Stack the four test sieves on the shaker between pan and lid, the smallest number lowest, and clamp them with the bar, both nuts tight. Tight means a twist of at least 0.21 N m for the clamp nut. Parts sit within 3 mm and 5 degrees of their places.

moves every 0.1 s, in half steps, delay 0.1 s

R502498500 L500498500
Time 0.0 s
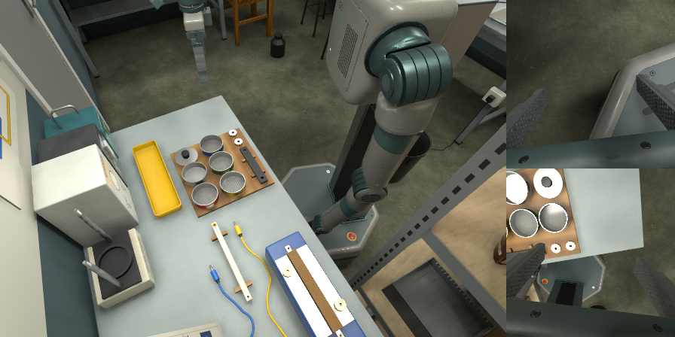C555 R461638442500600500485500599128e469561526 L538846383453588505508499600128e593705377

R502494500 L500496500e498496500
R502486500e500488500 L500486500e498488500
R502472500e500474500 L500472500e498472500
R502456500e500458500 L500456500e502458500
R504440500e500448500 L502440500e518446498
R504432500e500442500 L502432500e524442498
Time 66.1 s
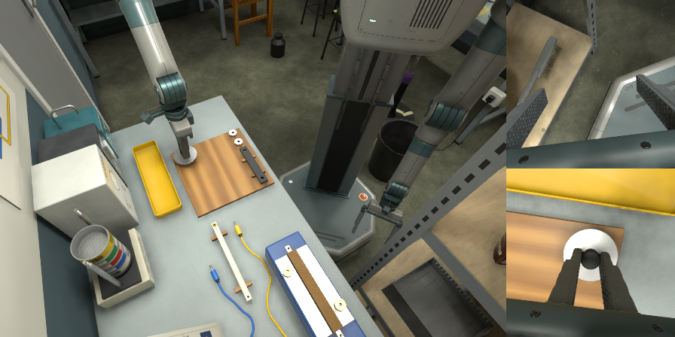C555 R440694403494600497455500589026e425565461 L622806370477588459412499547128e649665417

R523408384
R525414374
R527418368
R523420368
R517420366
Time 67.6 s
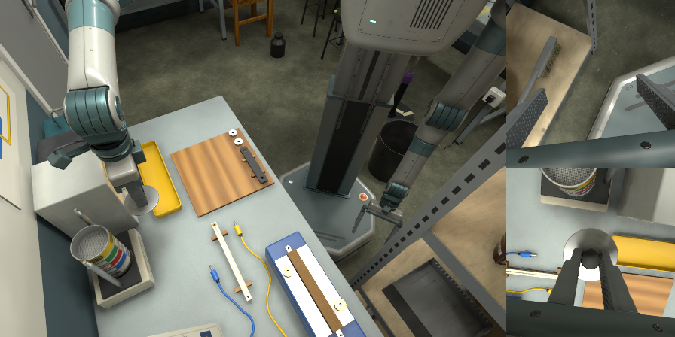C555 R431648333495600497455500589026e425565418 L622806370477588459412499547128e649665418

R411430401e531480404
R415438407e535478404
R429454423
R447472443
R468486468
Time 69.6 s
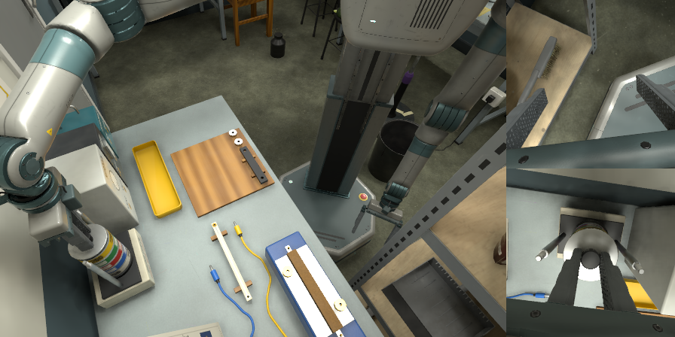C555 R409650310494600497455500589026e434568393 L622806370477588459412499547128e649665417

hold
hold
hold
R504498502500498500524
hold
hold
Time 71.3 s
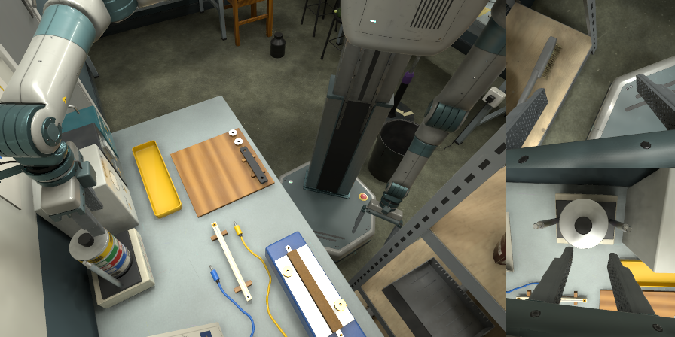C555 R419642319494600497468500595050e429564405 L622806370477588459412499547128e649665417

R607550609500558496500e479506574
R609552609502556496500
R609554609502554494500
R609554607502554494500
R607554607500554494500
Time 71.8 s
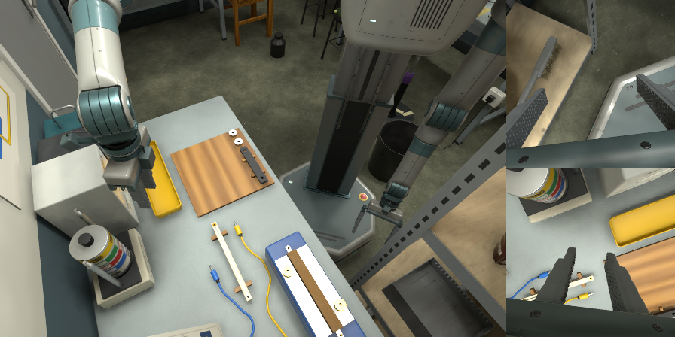C555 R439651338494600500506501600042e425566420 L622806370477588459412499547128e649665417

R607554607500554496500
R607554607500554496500
R605554607500554496500
R605552605500552496500
R605552605498552496500
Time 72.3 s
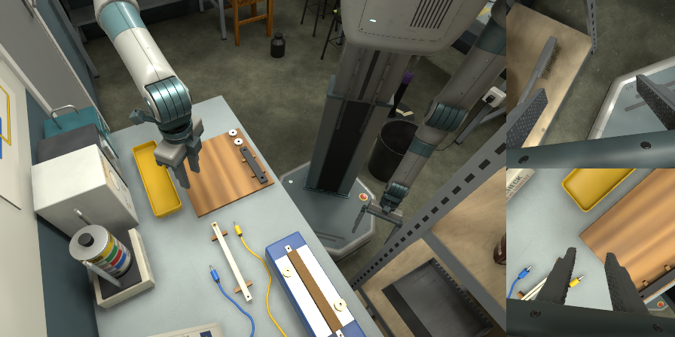C555 R460662358496600501541501591042e424570429 L622806370477588459412499547128e649665417

R605552605498554496500
R605554605498558496500e506532508
R605556603498564496500
R605558601498574496500
R599564597498568496500
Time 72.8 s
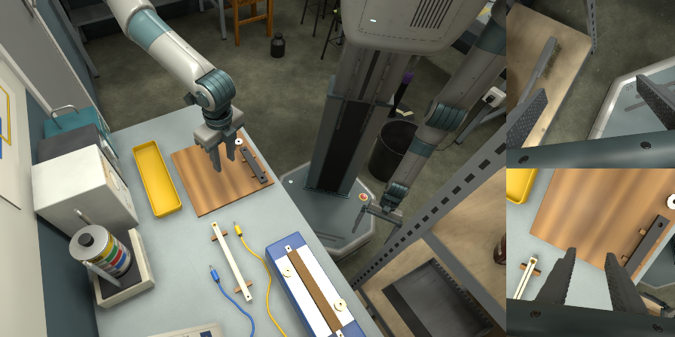C555 R480673377498600500571501570042e424576432 L622806370477588459412499547128e649665417

R593568591500548498500
R577568577
R555562555
R534548534
hold
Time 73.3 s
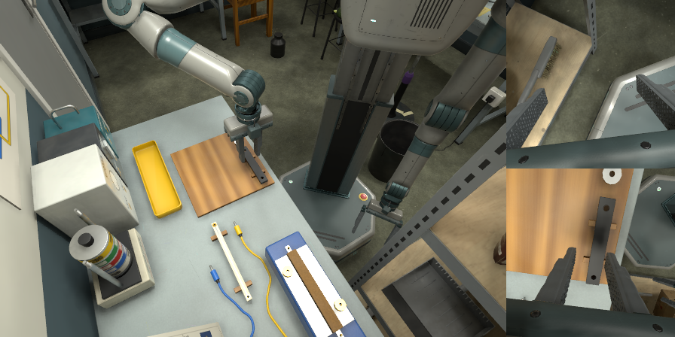C555 R496686393499600500589500546042e428588430 L622806370477588459412499547128e649665417

hold
hold
hold
hold
R502510500
R502522500e502506492
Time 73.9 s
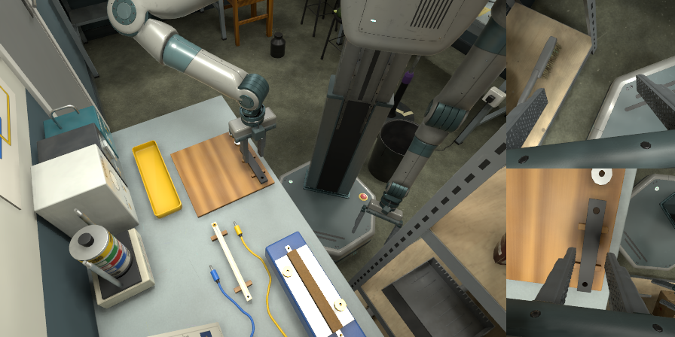C555 R498690395500600501589500546042e429591430 L622806370477588459412499547128e649665417

R502538502
R504548502
R502546502498500500500
R502538502
R502524500
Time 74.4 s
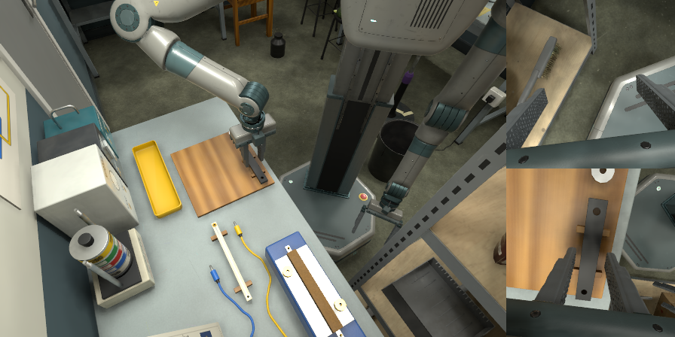C555 R498697395500600501589500546042e430594428 L622806370477588459412499547128e649665417

hold
hold
R502500500500500500473
R502498502
hold
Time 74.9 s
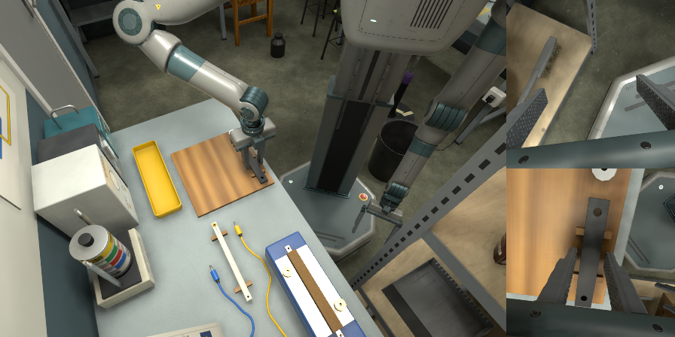C555 R498700395500600500589500546025e430596428 L622806370477588459412499547128e649665417

hold
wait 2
R500478498
R496458490
R482434468
R467420446
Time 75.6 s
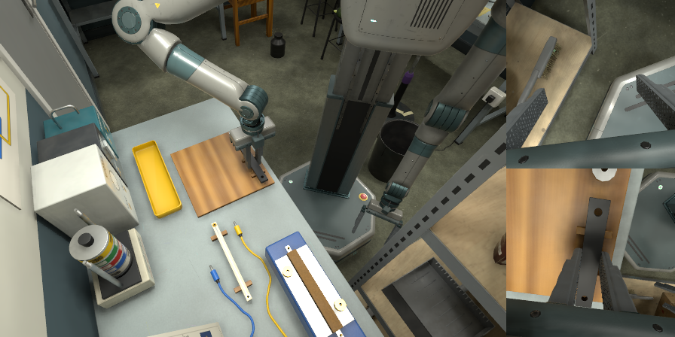C555 R498698394500600500589500546025e430595429 L622806370477588459412499547128e649665417

R451414424e480434494
R441414407e482432490
R433418397
R431422391
R429426389
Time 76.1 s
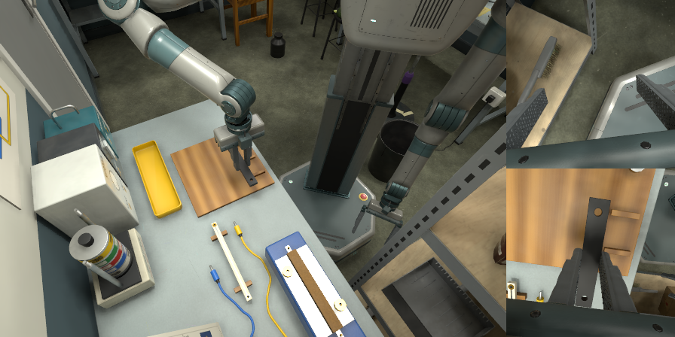C555 R488683381500600500589500546025e426583428 L622806370477588459412499547128e649665417

R427428389
R425428391
R421428393
R417428395e500468470
R415428399e500464468
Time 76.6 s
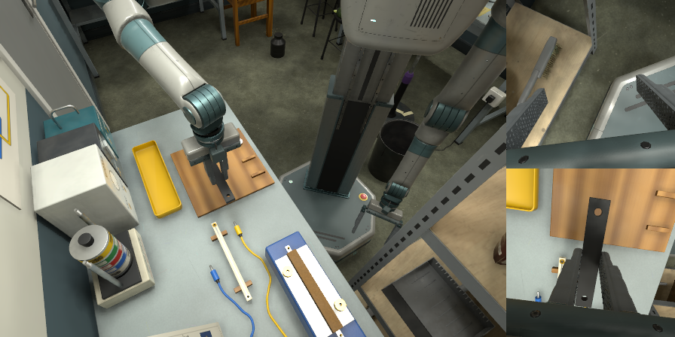C555 R473669360500600500589500546025e425576424 L622806370477588459412499547128e648665416

R411428401e502468466
R409428405
R405428407
R401430411
R399428415
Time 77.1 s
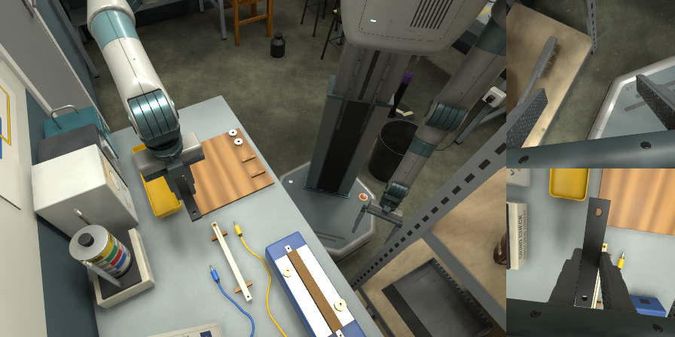C555 R455656341500600501589499546025e426570418 L622806370477588459412499547128e649665417

R397430419
R393430423
R391432423
R389434425
R389440425
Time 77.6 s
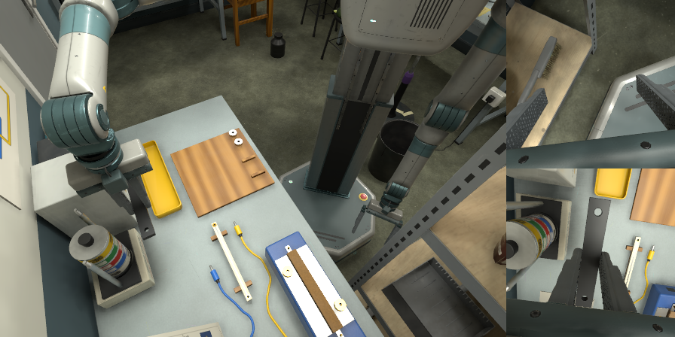C555 R434644325501600500589499546025e427567409 L622806370477588459412499547128e649665417

R391454429
R399472433
R422496449
R448514468
R472516484
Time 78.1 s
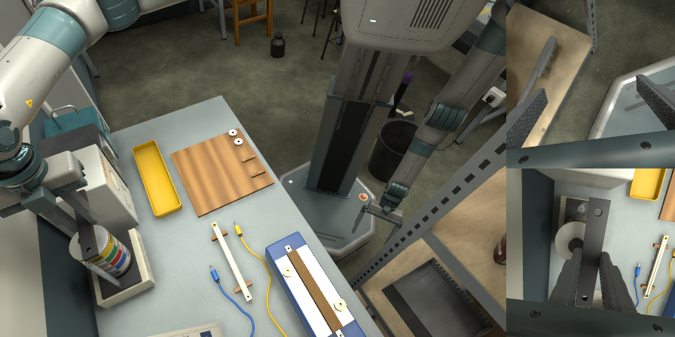C555 R413636312501600500589499546025e433564395 L622806370477588459412499547128e649665417

R488512496
hold
hold
hold
hold
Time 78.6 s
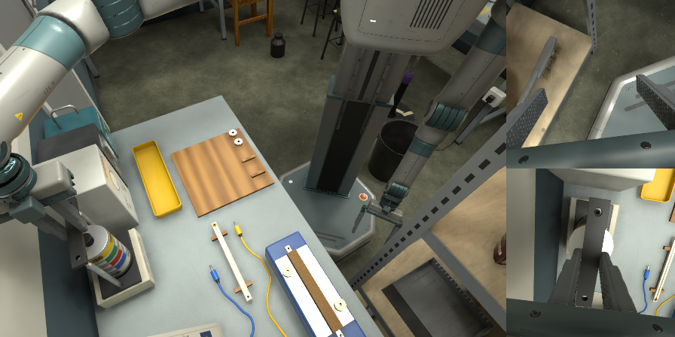C555 R409639310500600500589500546025e434565391 L622806370477588459412499547128e649665417

hold
R504504500
R504512500
R504520500
R504524502
R504524502
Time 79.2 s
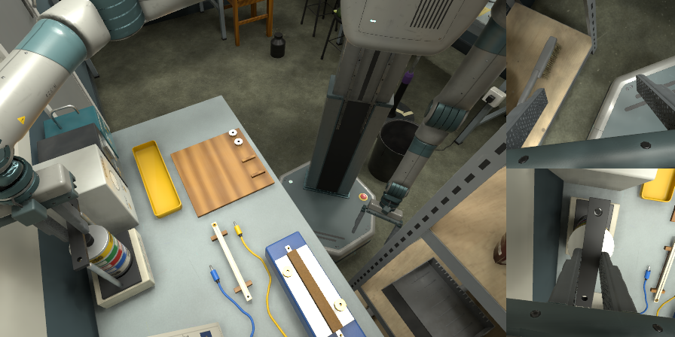C555 R409641310500600500589500546025e435566391 L622806370477588459412499547128e649665417

R504522502
R504522502
R502522502
hold
hold
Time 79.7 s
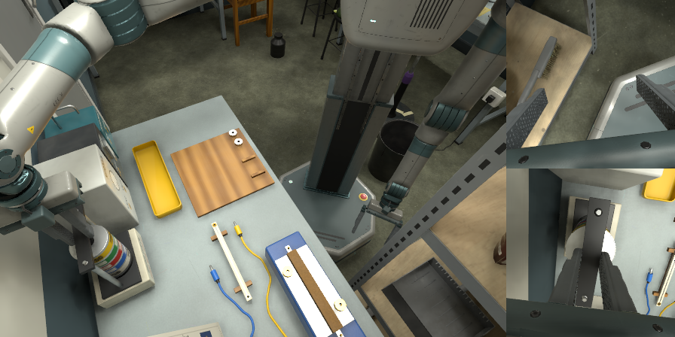C555 R409646310500600500589500546025e435569391 L622806370477588459412499547128e649665417

R504500502
hold
hold
hold
R502498502500500500517
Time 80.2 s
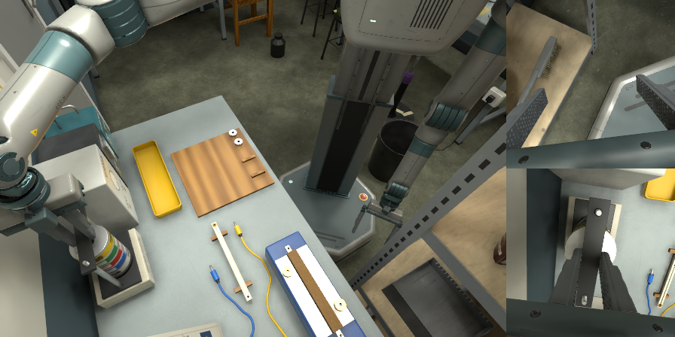C555 R409647310500600500589500546025e435569391 L622806370477588459412499547128e649665417

hold
hold
hold
R504492502
R504478502
R506460506
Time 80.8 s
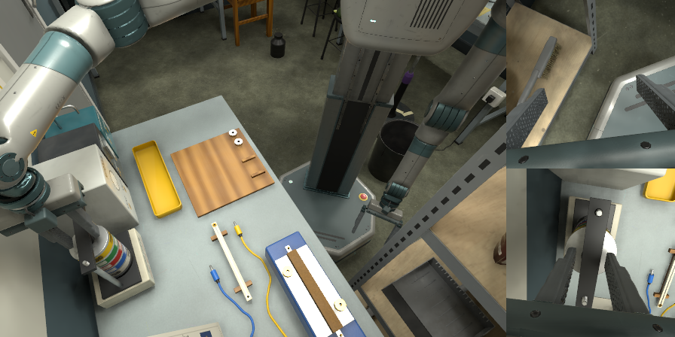C555 R409647310500600500589500546042e435569390 L622806370477588459412499547128e649665417

R516456522
R530462544500498500504e472476550
R547484572500492500500
R561504597500482500500
R573522613500476498500
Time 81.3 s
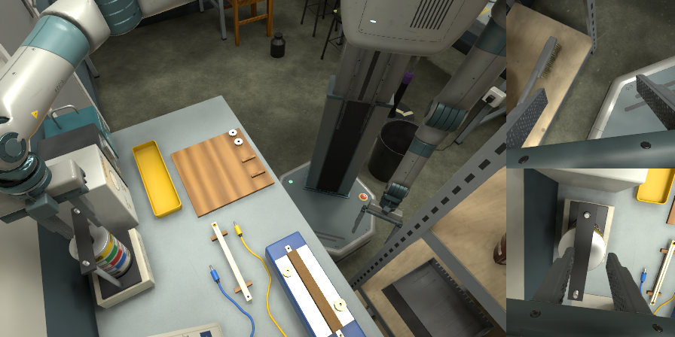C555 R413641314499600500588501547046e432566398 L622806370477588459412499547128e649665417

R579534621502472498500
R581540621502472498500
R583546621502474498500
R581548621500474498500
R581550623500476498500
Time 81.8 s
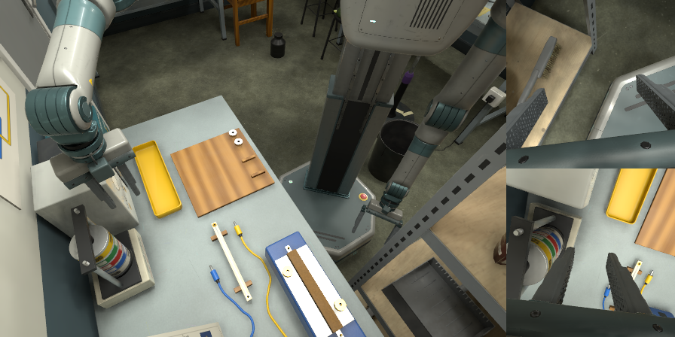C555 R427647335499600500579501561046e425567420 L622806370477588459412499547128e649665417

R581548623500476498500
R581548623502476498500
R581548621502476498500
R581548621502476498500
R581548619500478498500
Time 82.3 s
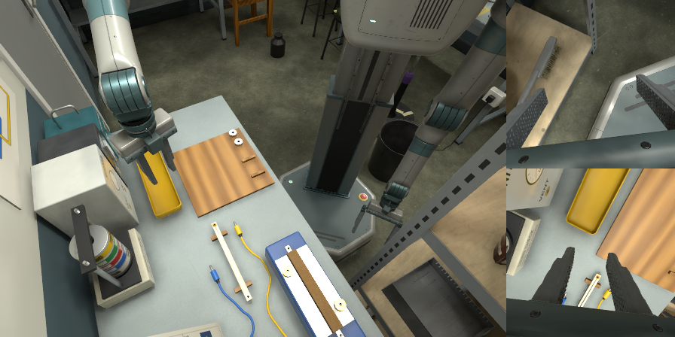C555 R442657358499600500569501573046e423567438 L622806370477588459412499547128e649665417

R579548621500478498500
R579548621500476498500
R579548621502476498500
R581548619502476498500
R579548619502476498500
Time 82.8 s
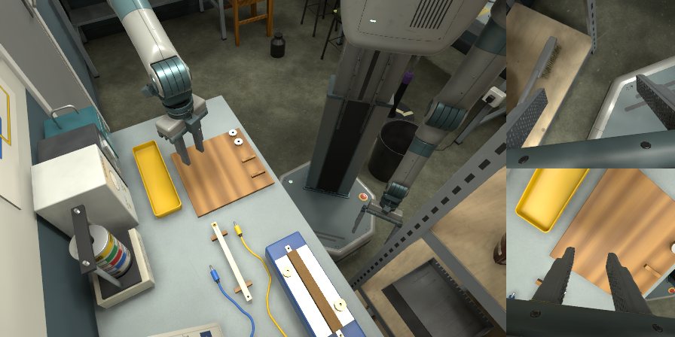C555 R458667380499600500557501582046e424567451 L622806370477588459412499547128e649665417

R579550619500474498500
R579550619500472500500
R579554619500470500500
R577558615500470500500
R573562607500476498500e502526492
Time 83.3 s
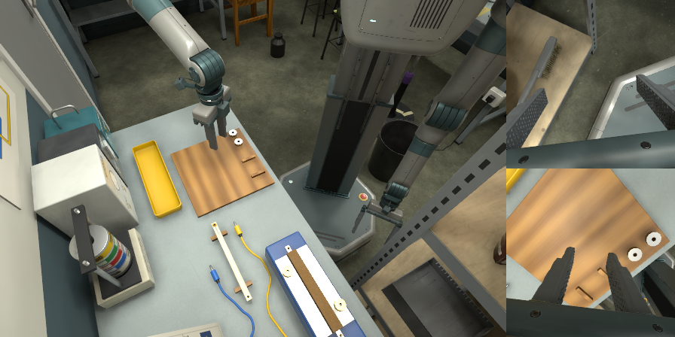C555 R473677402499600500541500591046e424567457 L622806370477588459412499547128e649665417

R565566595e502534482
R549560572e504538480
R534552550e504536480
R520534528
hold
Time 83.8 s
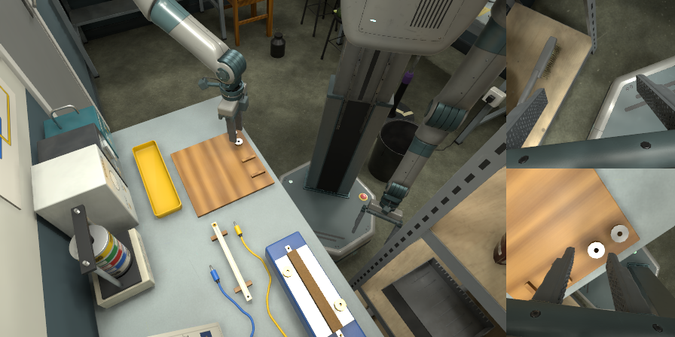C555 R484690419500600500531500595046e425574455 L622806370477588459412499547128e649665417

R506506506
hold
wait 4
R500498500
hold
hold
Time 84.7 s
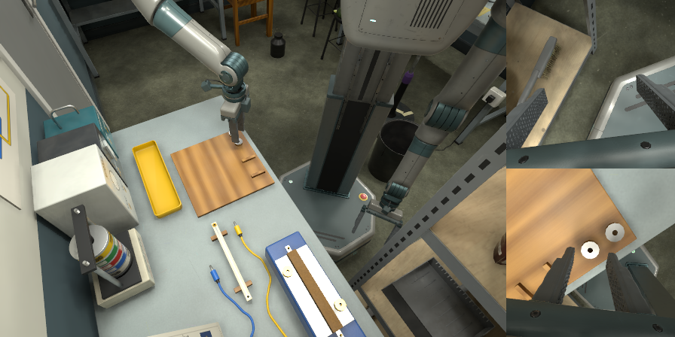C555 R485692420500600500531500595046e425575454 L622806370477588459412499547128e649665417

R502498500
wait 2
R502520502
R502540502
R502554502
R502554500500498500500
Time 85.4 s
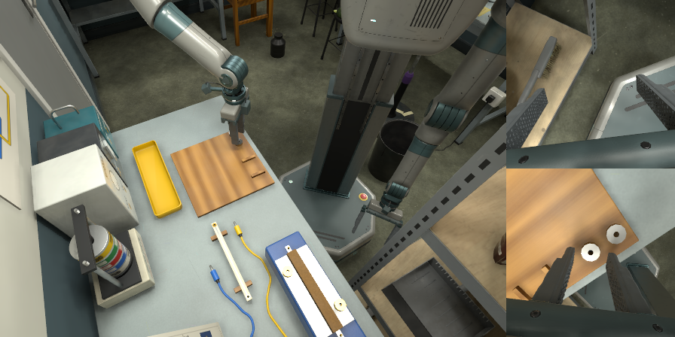C555 R485696420500600500531500595046e425577452 L622806370477588459412499547128e649665417

R502540500
hold
R502508502
R504502502500500500471
hold
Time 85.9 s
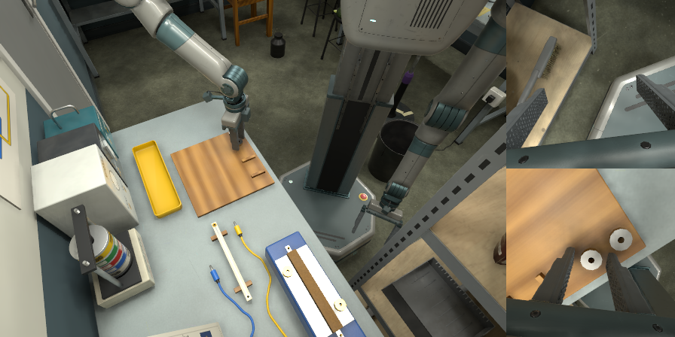C555 R485702420500600500531500595043e426581449 L622806370477588459412499547128e649665417

R502498502
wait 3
R500478498
R496456490
R484428466
R473410442500498502500
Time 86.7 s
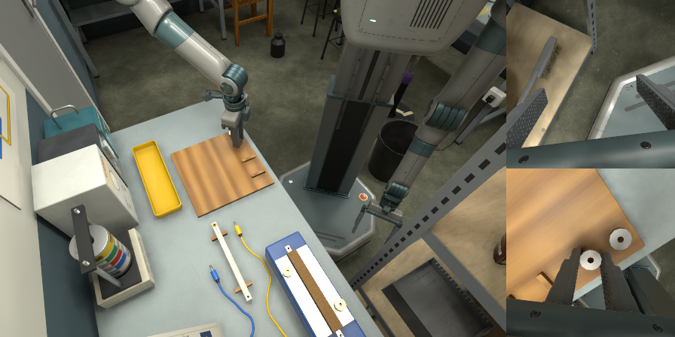C555 R485700420500600500531500595029e425580450 L622806370477588459412499547128e649665417

R461400418500486502500
R453398402500472500500
R447402393500462500500
R445404389500458500500
R445406387500458500500
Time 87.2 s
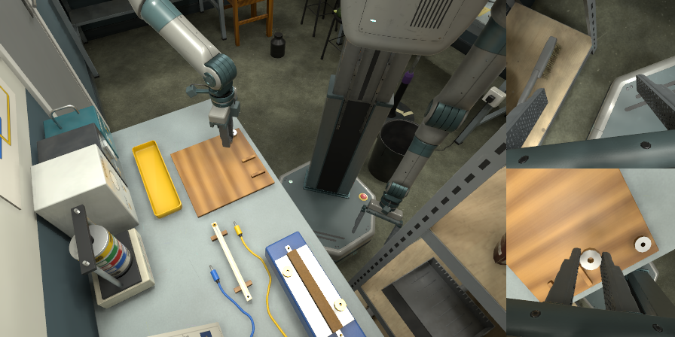C555 R477682405500600500520500598029e424570454 L622806370477588459412499547128e649665417

R445408385500460500500
R443410383500462500500
R443412381498464500500
R441416379498464500500e496488448
R439418377498464500500e499488436
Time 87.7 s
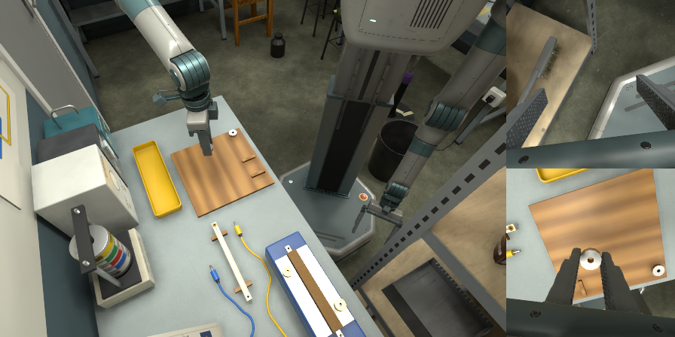C555 R465665383501600501494499600029e423566450 L622806370477588459412499547128e649665417

R439422377498464502500
R439426375500464502500
R439430373500464502500
R437434371500462502500
R435436371498462500500
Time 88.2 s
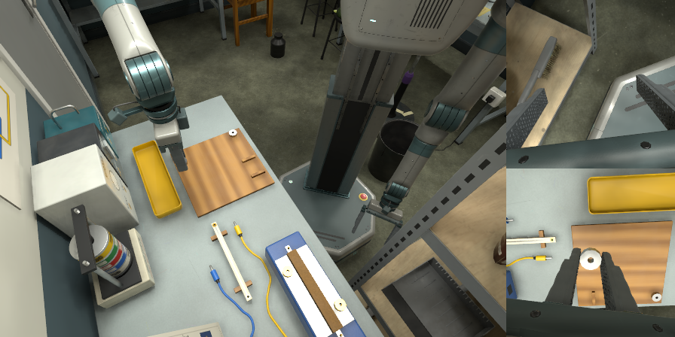C555 R452651359501600501470500595029e423565437 L622806370477588459412499547128e649665417

R435440369498462500500e513486404
R435446369498462502500
R433450367498462502500
R433456365498458502500
R433460363498456502500
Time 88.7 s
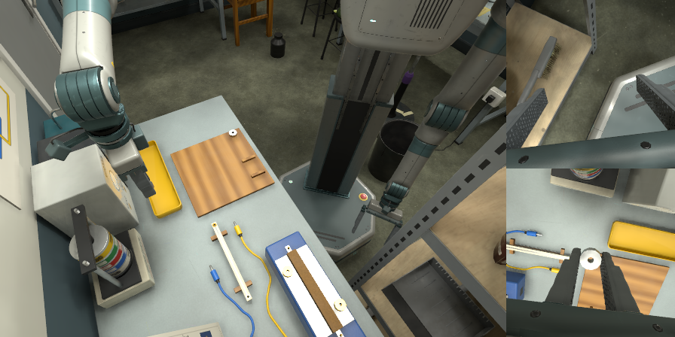C555 R438641334501600501447500585029e425563417 L622806370477588459412499547128e649665417

R433466363498448502500
R433474365498442504500
R435486371498452504500
R439500381
R453516408498486504500
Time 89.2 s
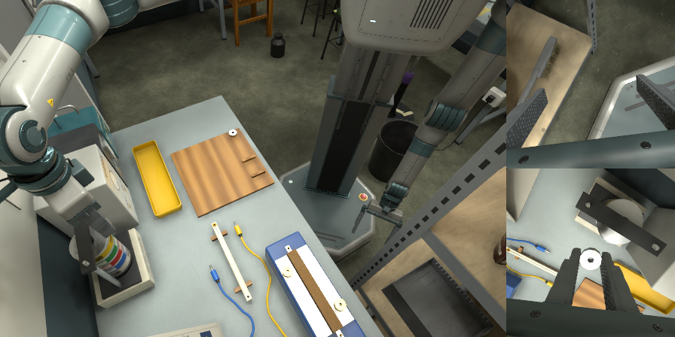C555 R424635308502600501422501563029e434562392 L622806370477588459412499547128e649665417

R469528438
R482528468
hold
hold
hold
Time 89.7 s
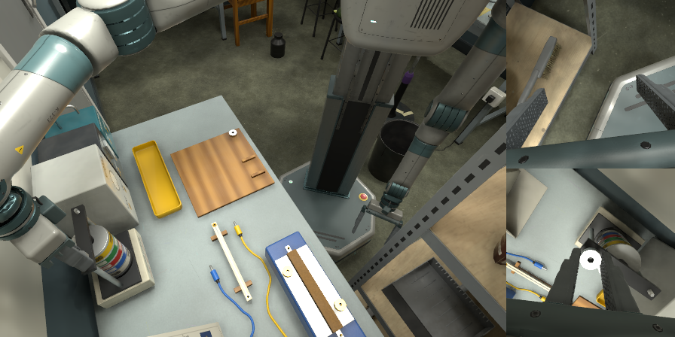C555 R417639295501600500418501558029e443565376 L622806370477588459412499547128e649665417

hold
hold
hold
hold
hold
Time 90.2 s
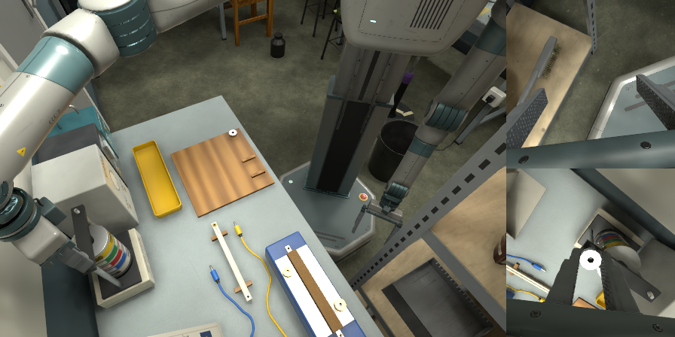C555 R417639295500600500418500558029e444565376 L622806370477588459412499547128e649665417

R504496504
hold
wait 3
R502502502
R502506502
R504510502
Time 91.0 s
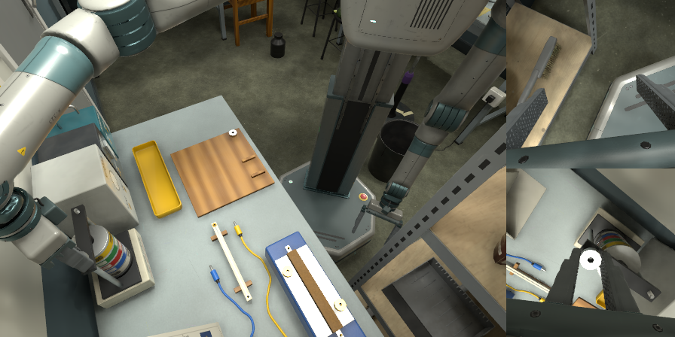C555 R417639295500600500418500558029e444565376 L622806370477588459412499547128e649665417

R504510502
R504512502
R502512502
R502512502
R502508502
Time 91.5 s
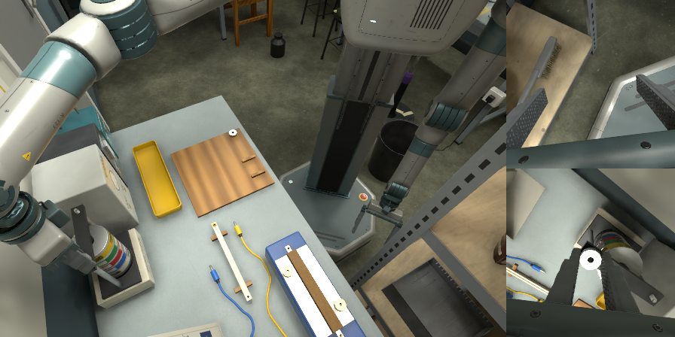C555 R417642295500600500418500558029e444566376 L622806370477588459412499547128e649665417

R502496502
hold
hold
hold
hold
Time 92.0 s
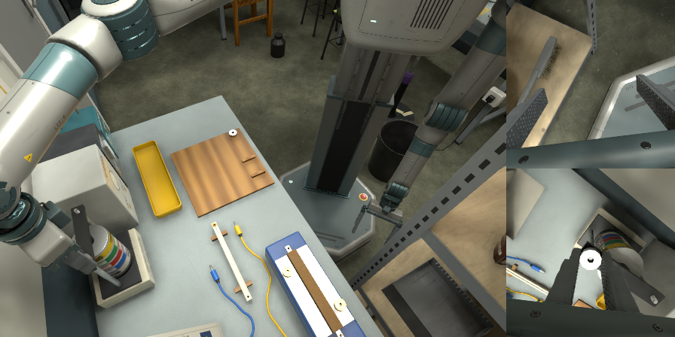C555 R417643295500600500418500558029e444567376 L622806370477588459412499547128e649665417

hold
R502496502500532502500
R502496502500566502500
R502496502500604502500
R502496502500630502500
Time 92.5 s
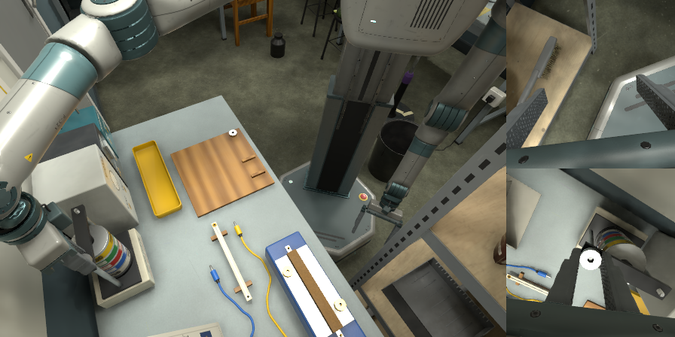C555 R417643295500600500430500572029e444567376 L622806370477588459412499547128e649665417

R502496502500646500500
R502496502500652500500
R502496502500654500500
R502496502500656500500
R502496504500656500500
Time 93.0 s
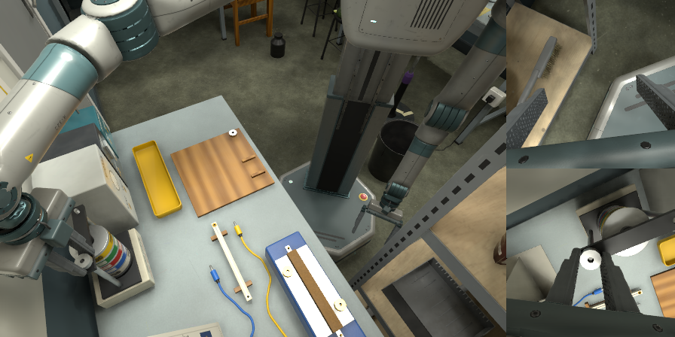C555 R417643295500600500519500598029e444567376 L622806370477588459412499547128e649665417

R502496504500658500500
R502496504500658500500
R502496504500658500500
R502496504500656500500
R502496504500654500500
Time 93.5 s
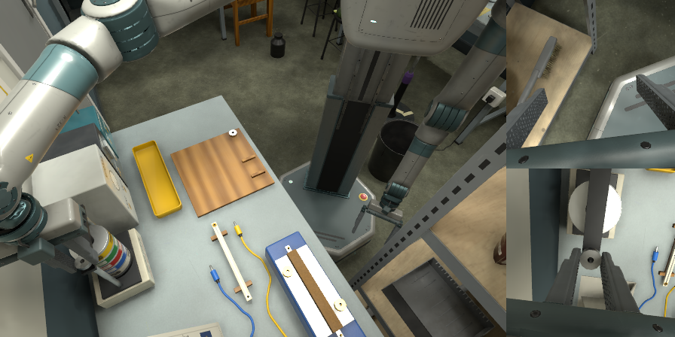C555 R417643295500600500594500533029e444567376 L622806370477588459412499547128e649665417

R502496504500642500500
R502496504500622500500
R502496504500584500500
R502496504500548500500
hold
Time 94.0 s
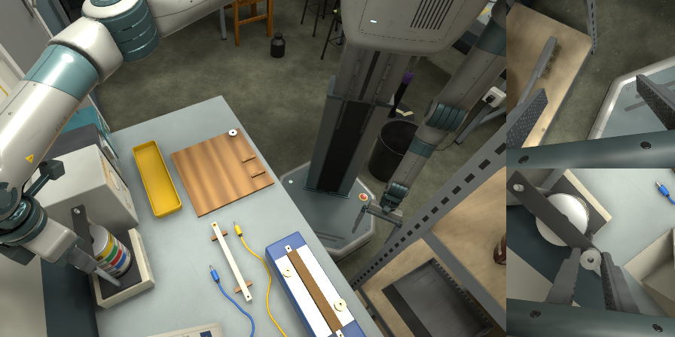C555 R417643295500600500589500454029e444568376 L622806370477588459412499547128e649665417

hold
hold
hold
R502496504500500500514
R502496504500500500509
